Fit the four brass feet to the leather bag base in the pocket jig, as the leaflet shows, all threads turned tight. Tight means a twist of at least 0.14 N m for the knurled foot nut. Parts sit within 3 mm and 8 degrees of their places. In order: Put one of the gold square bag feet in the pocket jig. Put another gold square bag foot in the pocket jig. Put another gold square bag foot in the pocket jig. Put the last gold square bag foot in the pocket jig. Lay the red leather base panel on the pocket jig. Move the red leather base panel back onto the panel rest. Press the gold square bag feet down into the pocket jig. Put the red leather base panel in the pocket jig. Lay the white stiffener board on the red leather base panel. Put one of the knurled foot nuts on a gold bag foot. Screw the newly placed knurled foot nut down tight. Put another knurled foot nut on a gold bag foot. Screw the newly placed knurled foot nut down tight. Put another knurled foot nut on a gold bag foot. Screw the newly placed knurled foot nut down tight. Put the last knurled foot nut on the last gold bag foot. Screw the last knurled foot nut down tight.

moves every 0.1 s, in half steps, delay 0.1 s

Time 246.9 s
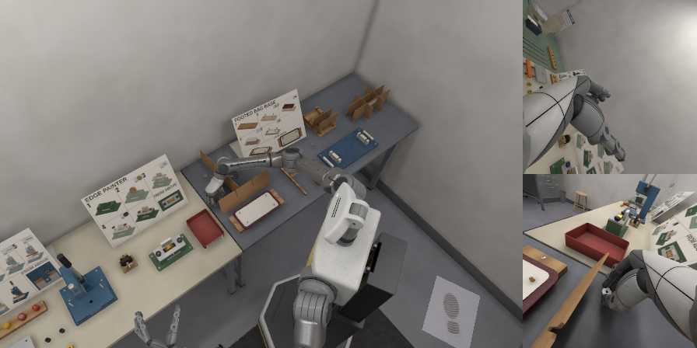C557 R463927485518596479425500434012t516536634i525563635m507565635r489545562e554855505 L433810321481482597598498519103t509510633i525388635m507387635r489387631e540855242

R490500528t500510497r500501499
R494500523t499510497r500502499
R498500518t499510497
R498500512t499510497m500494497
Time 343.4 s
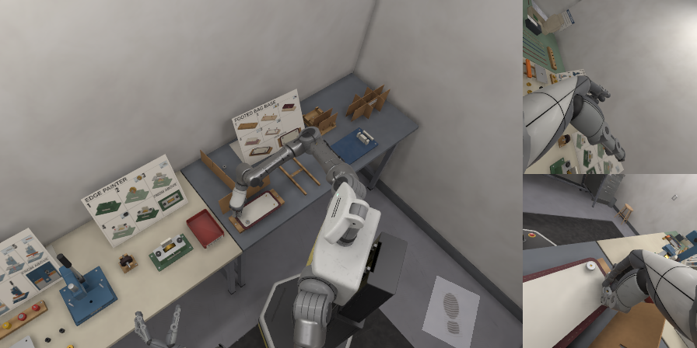C557 R492920469501600502453502412013t516535634i526564635m507564635r489546561e574840522 L433810321481482597598498519103t509510633i525388635m507387635r489387631e540855242

R505498498499610504500t501511497
R503500497501616504500t501511497e590640426
R501500498501620504500t501511497
R502498501501622503500t501511497
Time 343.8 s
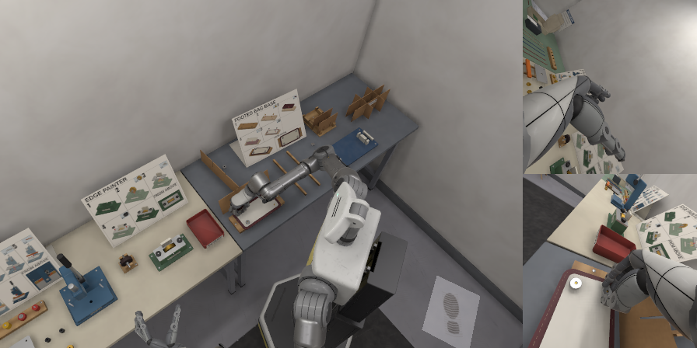C557 R492920468501600499404501473013t516535634i526563635m507564635r489546560e595862513 L433809321481483597598498519103t509510633i525388635m507387635r489387631e540855242

R501500498504620501500t501511497
R501500498504622501500t501511497
R503498499504622501500t501511497
R503498499504622499500t501511497e426562360
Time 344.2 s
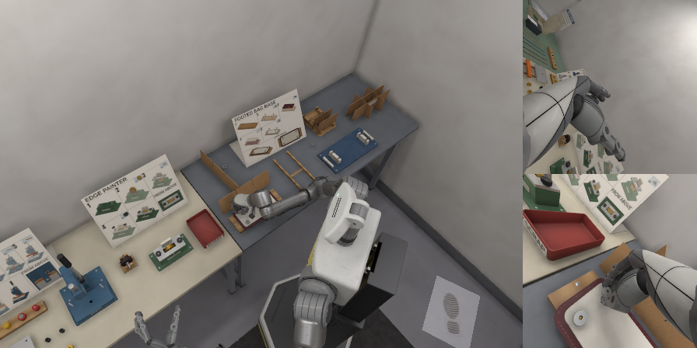C557 R492920469500600498412501548013t516535634i526563635m507564635r489546560e596888487 L433810321481483597598498519103t509510633i525388635m507387635r489387631e540855243

R501498498503610499500t501511497
R501498498503568499500t501511497
R503498499t501511497
R504498499503504499500t501511497
